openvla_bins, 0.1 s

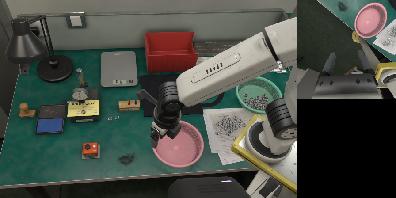R 38 105 811, -8 58 81, 66 -58 48, 58. Camera 1806, 4 -58 -81

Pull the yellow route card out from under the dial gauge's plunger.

124 129 135 126 124 140 200
